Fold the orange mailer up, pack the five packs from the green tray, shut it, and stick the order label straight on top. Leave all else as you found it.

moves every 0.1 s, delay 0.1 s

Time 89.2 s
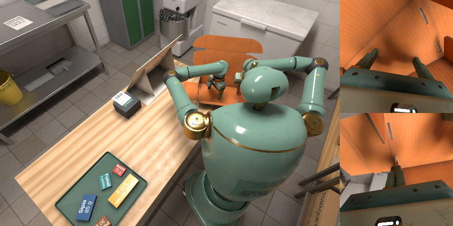C555 R613720459504597524401500513003e680652428 L574731453501600500454501589096e504676433

R499502500499499500500 L498496500501502500493e497501499
R499502500 L496481496501508500500
L495464492501514501493
R500502499500499500504 L496454490501517501500
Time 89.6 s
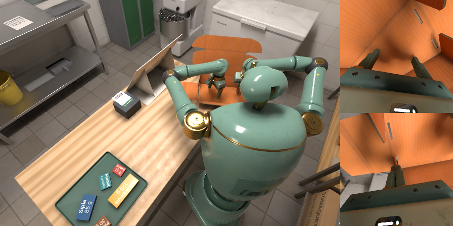C555 R612720459503597523401500513003e680652428 L573723451500600500464500593082e503672432

L492456489500518500500
L485462489500518500500
L475472488499518501500
L464483486498519501500
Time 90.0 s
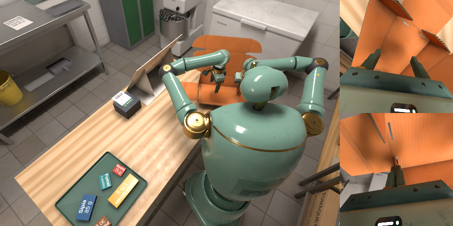C555 R613720459503597524401500512002e680652428 L566707447500600501491499600082e497662428

L456492485498518500497e462507480
L454498485498517500500
L462505488499514501497
L478515493499508501500
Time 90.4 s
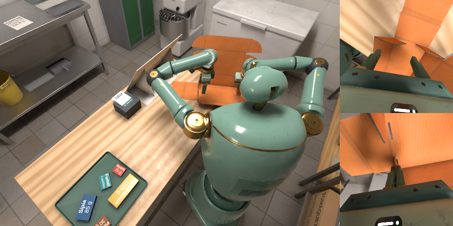C555 R612720459503597524401500512002e680652428 L548706441501600499516501599079e481666419

L490517497499503501500
L497510499
hold
L500500499
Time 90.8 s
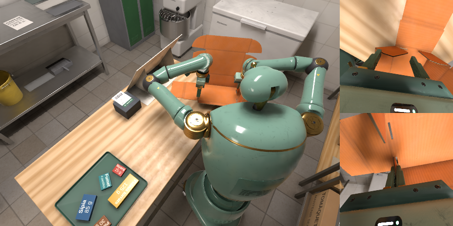C555 R613720459503597524401500512002e680652428 L546710440500600498518502598079e479670418

hold
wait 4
L501500501
hold
hold
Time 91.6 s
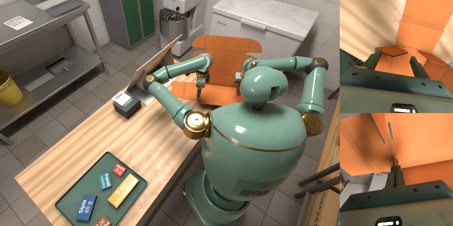C555 R613720459503597524401500512002e680652428 L546710441500600498518502598079e479670418

hold
R500503496499500499490 L501502503
R500506493 L502503507500499500500
R499508491 L503501513
R499511490 L503499517
